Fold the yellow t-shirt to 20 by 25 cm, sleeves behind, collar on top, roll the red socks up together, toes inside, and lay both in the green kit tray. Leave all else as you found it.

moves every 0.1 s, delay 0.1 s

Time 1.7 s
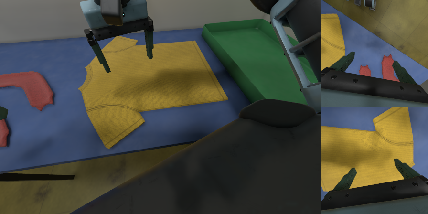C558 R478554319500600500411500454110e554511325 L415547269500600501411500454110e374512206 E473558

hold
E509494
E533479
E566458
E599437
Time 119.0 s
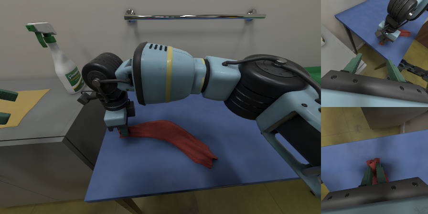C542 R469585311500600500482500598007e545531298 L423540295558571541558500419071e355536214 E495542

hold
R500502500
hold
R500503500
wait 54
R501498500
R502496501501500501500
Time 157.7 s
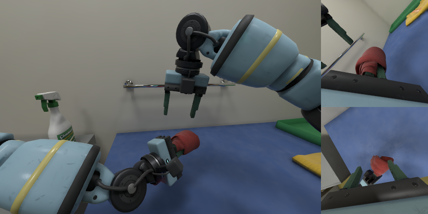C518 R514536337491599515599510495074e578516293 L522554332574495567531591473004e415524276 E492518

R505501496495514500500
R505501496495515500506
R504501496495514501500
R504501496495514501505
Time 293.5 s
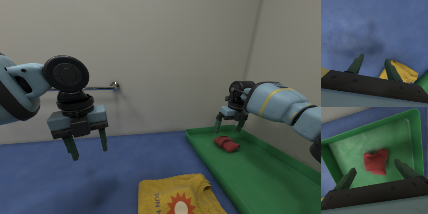C518 R583575379498599514599500515110e592535296 L450556319499600509588497548060e395522265 E492518

hold
hold
hold
hold
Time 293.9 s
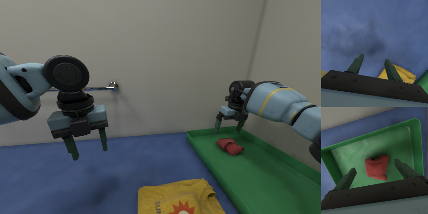C518 R583575379498599514599500515110e591535297 L450556319499600509588497547060e395522266 E492518

hold
hold
R501500498500505500500
R503500497500510501500
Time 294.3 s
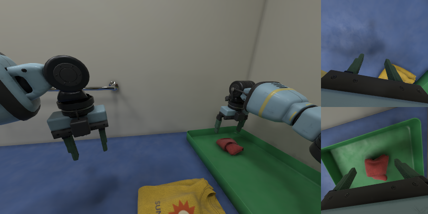C518 R583575379498599513599500515110e591535296 L450556319499600509588497548060e395522265 E492518

R504500496500513501500
R504500496500514501500
R503500496499514500500
R504500496499514501500
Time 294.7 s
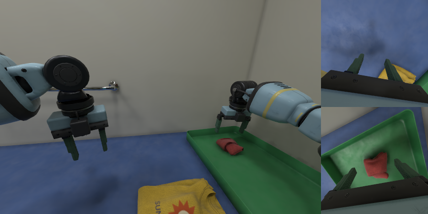C518 R584575377499599514600501497110e595535295 L450556319499600509588497548060e395522265 E492518

R504501495500515501500
R504501495500515501500
R503500496500515501500
R503500496499516501500
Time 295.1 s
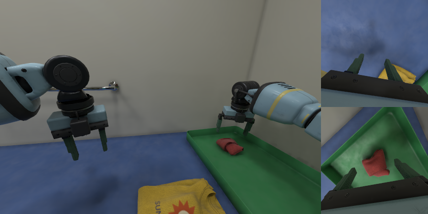C518 R585575375501599514597502476110e598535293 L450556319499600509588497548060e395522265 E492518

R503501495499517501500
R504501495500517501500
R504501496500517501500
R504501496500518501500
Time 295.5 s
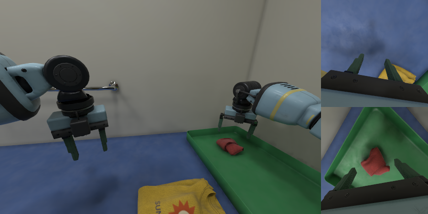C518 R587576373503599513588503452110e601535292 L450556319499600509588497548060e395522265 E492518

R503501496499518501500
R504501496499518501500
R503501497499518500500
R503502497500518500500
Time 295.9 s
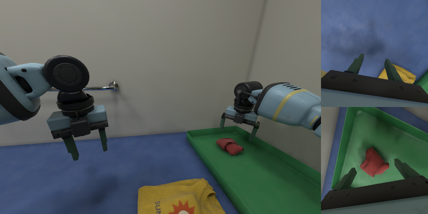C518 R589576372505599511572504431110e602535291 L450556319499600509588497548060e395522265 E492518

R503502497500518501500
R503502497500519501500
R502501497499519501500
R502502498499519501500
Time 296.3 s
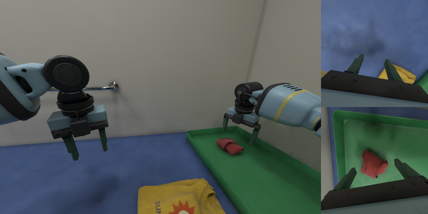C518 R590577370507599510550505413110e603535291 L450556319499600509588497548060e395522265 E492518

R502502498500519501500
R502502498500518501500
R502501499500518501500
R501502500500518501500
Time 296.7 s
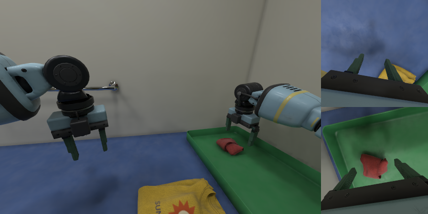C518 R591577369508599507524505403110e603536291 L450556319499600509588497548060e395522265 E492518

R501502500499514501500
R501503500499510501500
R501504500499506500500
R501505500
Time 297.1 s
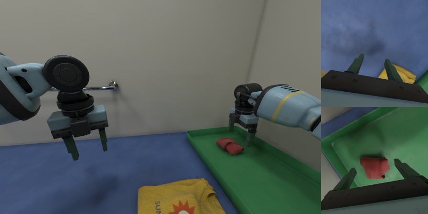C518 R591578369508600505502505400110e601536292 L450556319499600509588497548060e395522265 E492518

R501506500499501500500
R501508500
R501509500499501500500
R501510500
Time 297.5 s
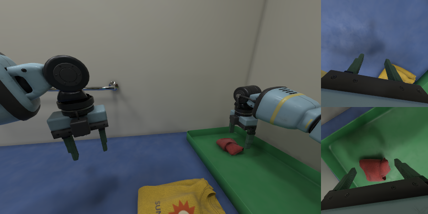C518 R592581369508600503499503400110e601537293 L450556319499600509588497548060e395522265 E492518

R500510501
R501511501499501500500
R501511501
R500511500499501500500
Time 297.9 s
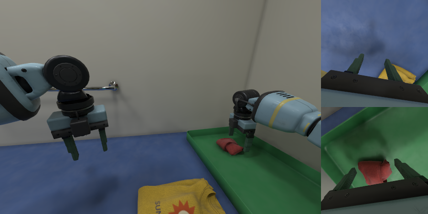C518 R592585370508600502498502400110e601539293 L450556319499600509588497548060e395522265 E492518

R501510500
R501509501500501500500
R501509501
R500509500499501500500
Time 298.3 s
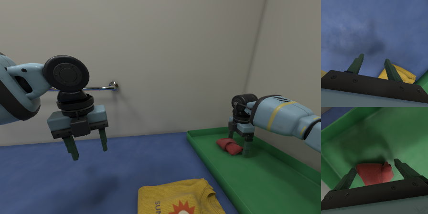C518 R592590370508600501497501400110e600541293 L450556319499600509588497548060e395522265 E492518

R500506500
hold
hold
R500499500500500500492
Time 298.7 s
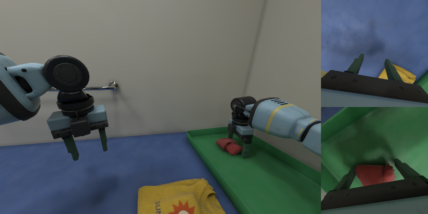C518 R592592370508600500496500400110e600543294 L450556319499600509588497548060e395522265 E492518

hold
hold
hold
R500500500500500500492
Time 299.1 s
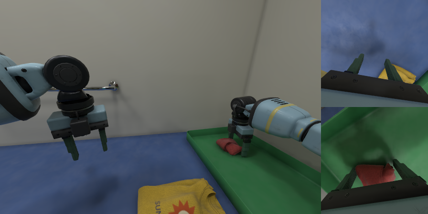C518 R592592370508600500496500400102e600543294 L450556319499600509588497548060e395522265 E492518

hold
R500500500500500500490
R500500500500500500490
hold
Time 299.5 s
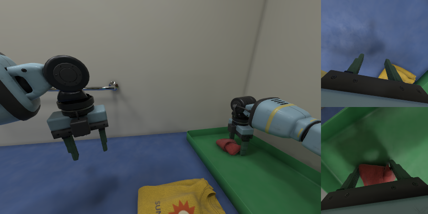C518 R592592370508600500496500400084e600543294 L450556319499600509588497548060e395522265 E492518

hold
hold
hold
R500500500500500500514
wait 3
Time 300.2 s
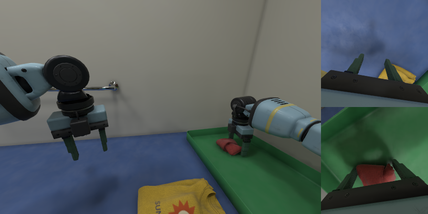C518 R592592370508600500496500400098e600543294 L450556319499600509588497548060e395522265 E492518

R500499500500500500512
R500498500
R499495500501498500500
R498492500501495500500
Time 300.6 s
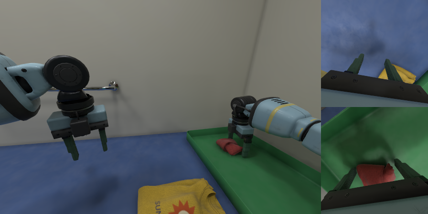C518 R592591370508600500496501400110e600542294 L450556319499600509588497548060e395522265 E492518

R498490499501493501500
R498489499501492501500
R498489500501492501500
R497489500500491501500
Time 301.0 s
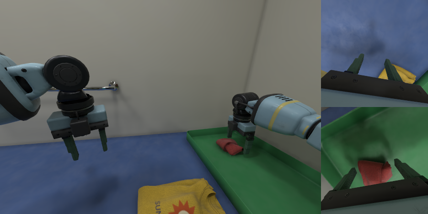C518 R591587370507600503507502400110e601541293 L450556319499600509588497548060e395522265 E492518

R497489500500491501500
R496490500501491501500
R496491499501491501500
R497493499501491501500e503495498
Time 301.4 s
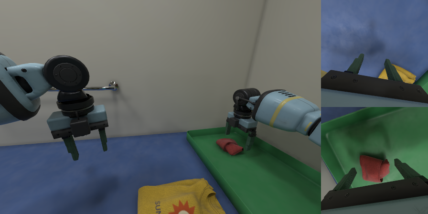C518 R590583370505600504520503402110e601539293 L450556319499600509588497548060e395522265 E492518

R498495500501491501500e502495499
R498497500501490501500e503497498
R497499500500488501500
R497499500500486500500
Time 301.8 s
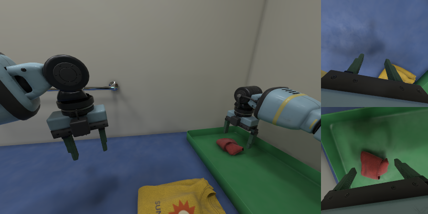C518 R589581369503600506534505406110e602537292 L450556319499600509588497548060e395522265 E492518

R497500500500485500500
R498500500500485499500
R498500500500485499500
R497500500500484500500
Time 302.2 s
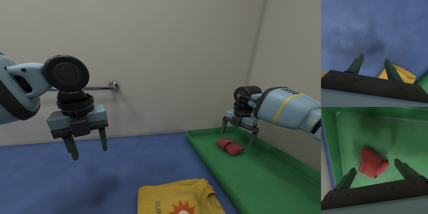C518 R588580369502600506554504416110e602537292 L450556319499600509588497548060e395522265 E492518

R497501500500484500500
R497501500500484499500
R497501501500484499500
R497500501500484500500
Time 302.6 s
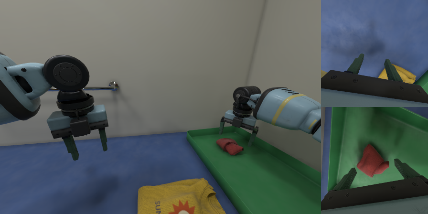C518 R586581369501600506573503431110e602537292 L450556319499600509588497548060e395522265 E492518

R497500500500484500500
R497500500500484499500
R497501500500484499500
R497501500500485500500
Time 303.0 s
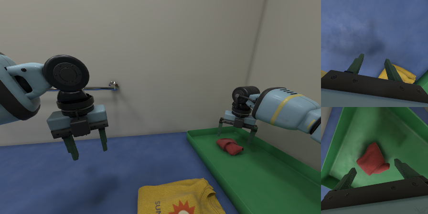C518 R585581370501600506587502451110e602538292 L450556319499600509588497548060e395522265 E492518

R498501500500485500500
R498500501500484499500
R498500501500484499500
R498501500500484500500
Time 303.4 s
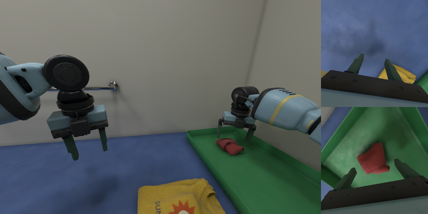C518 R584581370500600506596502473110e601538292 L450556319499600509588497548060e395522265 E492518

R499501500500485500500
R499501500500485499500
R499501500500487499500
R499501500500490500500
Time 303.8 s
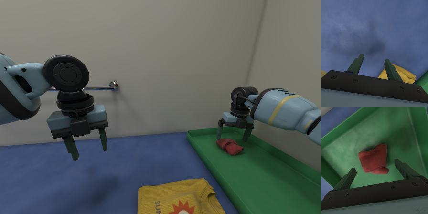C518 R584581370499600506600501495110e601538293 L450556319499600509588497548060e395522265 E492518

R500502500500494500500
R500505500500497500500
R500507500500498500500
R500508500500498500500
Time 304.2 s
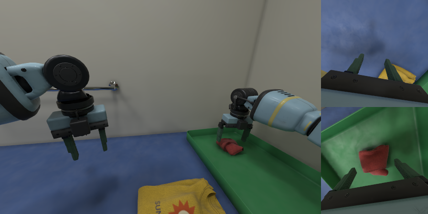C518 R583583370499600505600501504110e601539293 L450556319499600509588497548060e395522265 E492518

R500509500500498500497
R499510500500498500500
R499510500500498500500
R500510500500498500500
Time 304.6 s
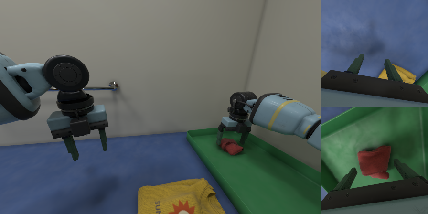C518 R583587370499600505600501507107e602541293 L450556319499600509588497548060e395522265 E492518

R501511500500498500500
R501511500500498500500
R500508500
hold
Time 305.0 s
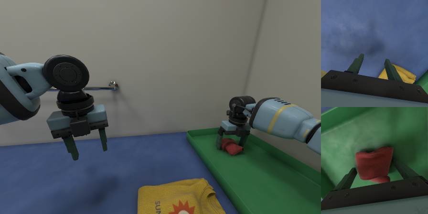C518 R583591370499600505600501510107e603543292 L450556319499600509588497548060e395522265 E492518

hold
hold
R500500500500500500487
hold
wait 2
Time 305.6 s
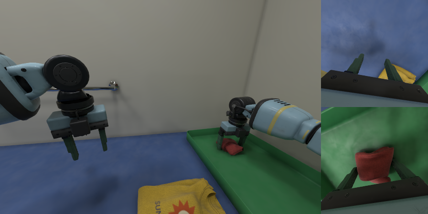C518 R583592370499600505600501510094e603543292 L450556319499600509588497548060e395522265 E492518

R500500500500500500488
hold
hold
hold
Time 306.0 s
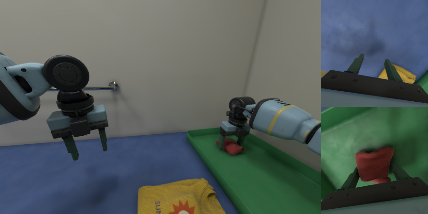C518 R583592370499600505600501510082e603543292 L450556319499600509588497548060e395522265 E492518

R500499500500500500490
hold
R500498500500500500490
R500498500
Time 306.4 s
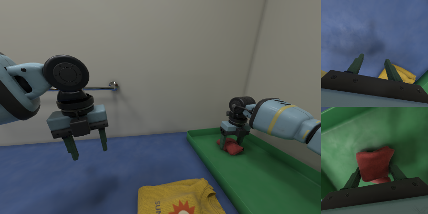C518 R583591370499600505600501510065e603543292 L450556319499600509588497548060e395522265 E492518

R500496500500500500490
R500495500500500500490
R500495500500500500494
R500495500
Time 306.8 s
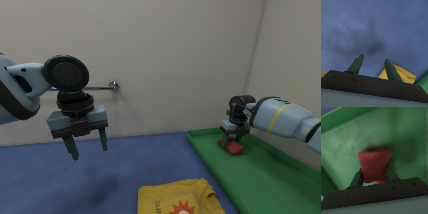C518 R583590370499600505600501510052e603543292 L450556319499600509588497548060e395522265 E492518

R500495500500500500494
R500495500
R500496500500500500496
hold
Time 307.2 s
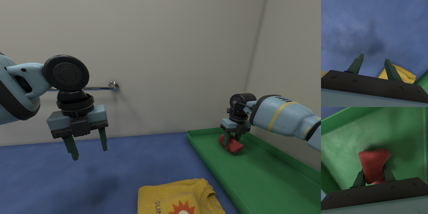C518 R583588370499600505600501510036e602542292 L450556319499600509588497548060e395522265 E492518

R500498500
R500497500
R500495500
R500494500
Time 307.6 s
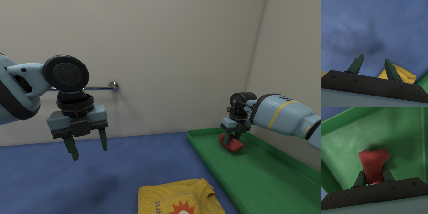C518 R583587370499600505600501510036e602541292 L450556319499600509588497548060e395522265 E492518

R500492500500501499500
R499491499
R499490499
R499490499500501500500
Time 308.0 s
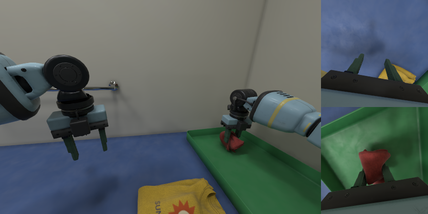C518 R583583369499600505600500509036e601540293 L450556319499600509588497548060e395522265 E492518

R498490499
R498489499
R498488499500501500500
R498488498
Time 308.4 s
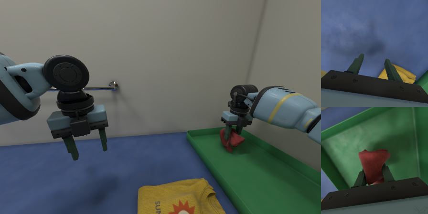C518 R583578369499600505600500508036e601538293 L450556319499600509588497548060e395522265 E492518

R498489498500502500500
R497489498500504500500
R495488497500505500500
R492488496500505500500e500491498 Le500500500
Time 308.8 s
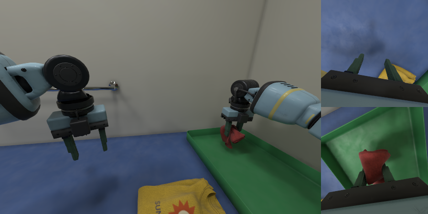C518 R581574368500600506600500503036e600535292 L450556319499600509588497548060e395522265 E492518

R491489495500505500500
R491490495500505501500
R491491494500504501500
R490492494501504500500
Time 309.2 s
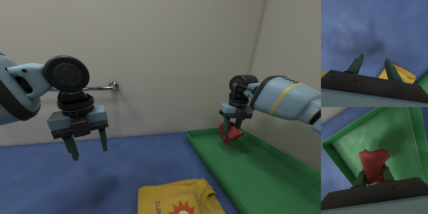C518 R577569366499600506600501496036e600532292 L450556319499600509588497548060e395522265 E492518

R491492494501504500500
R492493495500503500500
R492494496500502500500
R493495497500502501500
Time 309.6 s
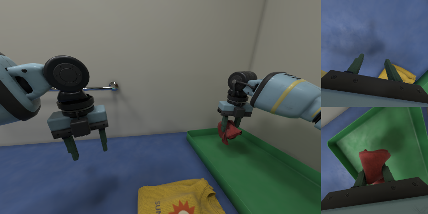C518 R574566364500600507600501491036e601531291 L450556319499600509588497548060e395522265 E492518

R496497498
R498499499500501500500
hold
R500500500
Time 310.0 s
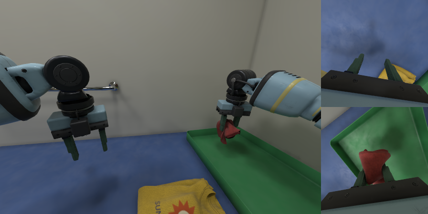C518 R572565363500600507599501489036e601530291 L450556319499600509588497548060e395522265 E492518

hold
hold
hold
hold
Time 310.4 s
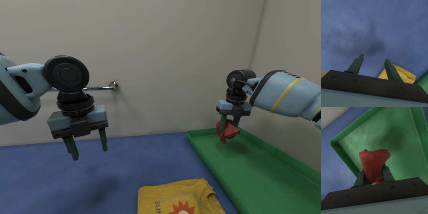C518 R572565363500600507599501489036e601530291 L450556319499600509588497548060e395522265 E492518

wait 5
L499501500500499500500
L499502501501497500500
L498502502502496500500
L497502502502495500500
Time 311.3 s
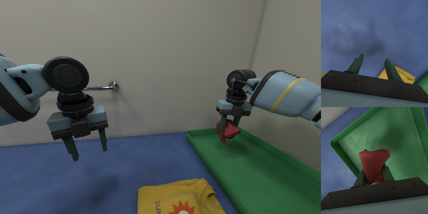C518 R572565363500600507599501489036e601530291 L450557319499600510587496550060e394523265 E492518

L497503502503493500500
L496505502504492500500e495506499
L495505503504491500500e494508499
L494505504505489499500e494508499
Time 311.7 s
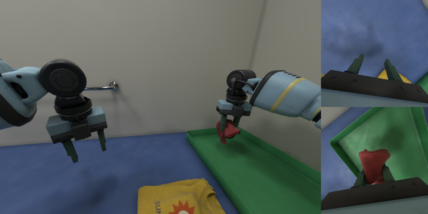C518 R572565363500600507599501489036e601530291 L448558320498599514581493558060e393524264 E492518

L494505504506488499500
L494506504506487498500
L493506505507485498500
L492506505508484497500e492509497
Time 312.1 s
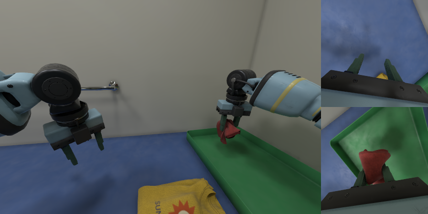C518 R572565363500600507599501489036e601530291 L445560322496597522568486572060e390526263 E492518

L493506505509484496500e489511495
L492505505509483496500e490510495
L493504505510482495500e490511495
L493505505511481494500
